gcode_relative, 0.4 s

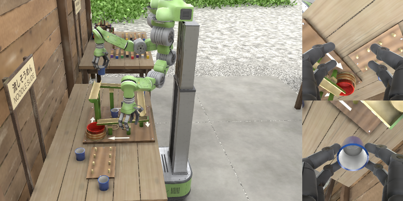R 484 -133 332, -1 0 -100, 77 64 0, 41, tips 19 -28 146, 18 29 146, -18 30 146, -18 -28 146. L 288 496 227, 0 0 -100, 60 80 0, 62, tips 18 39 146, 18 -39 146, -18 -39 146, -18 39 146. Base. Camera 299 1820 1086, -9 -88 -47, -100 8 3

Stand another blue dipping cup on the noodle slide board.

T1 G91 G1 X0.4 Y0.8 Z0.1 A0.0 B0.0 C0.0 S26.5
T2 G91 G1 X0.6 Y0.7 Z-0.5 A0.0 B0.0 C0.0 S61.9
M100 (base) -72.9 87.3 0.1
